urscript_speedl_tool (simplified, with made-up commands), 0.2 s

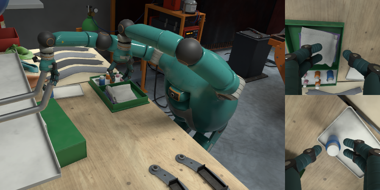R -416 582 1025, -9 100 3, 32 0 95, 42, tips 0 -30 145, 12 29 146, -12 29 146. L -70 500 988, -11 99 0, -85 -9 -51, 39, tips 0 29 145, 12 -28 146, -12 -28 146. Base. Camera 654, 4 51 86, 100 -7 0

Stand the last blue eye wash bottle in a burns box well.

right: speedl(in_tool([-0.007, -0.001, 0.041, 0.00, 0.00, 0.00]), a=5)
right: rq_move(169)
right: set_thumb([0.000, -0.002, 0.005])
right: set_index([0.000, 0.007, 0.002])
right: set_middle([0.000, 0.001, 0.005])
left: speedl(in_tool([0.000, 0.000, 0.000, 0.00, 0.00, 0.00]), a=5)
left: rq_move(175)
left: set_thumb([0.000, 0.000, 0.000])
left: set_index([0.000, 0.000, 0.000])
left: set_middle([0.000, 0.000, 0.000])
set_base([0.000, 0.000, 0.00])
